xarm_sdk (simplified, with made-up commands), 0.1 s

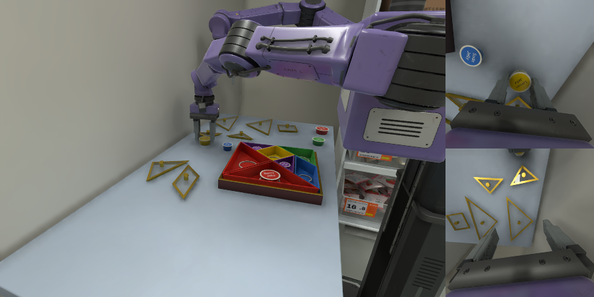R 570 -291 201, 0 0 -100, 96 27 0, 94. L 552 -97 27, 0 0 -100, 99 16 0, 45. Base. Camera 192 675 355, 32 -86 -40, -93 -36 1
right.set_servo_cartesian([570.1, -291.0, 201.2, 179.9, 0.1, 105.5])
right.set_gripper_position(850)
left.set_servo_cartesian([552.5, -96.9, 27.2, 179.8, 0.0, 99.4])
left.set_gripper_position(409)
base.move(0.0, 0.0, 0.0)

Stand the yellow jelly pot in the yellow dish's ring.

right.set_servo_cartesian([570.3, -291.0, 201.0, 179.9, 0.1, 105.5])
left.set_servo_cartesian([552.6, -97.1, 36.0, 179.7, 0.0, 99.5])
left.set_gripper_position(390)
base.move(-0.1, 0.0, 0.0)
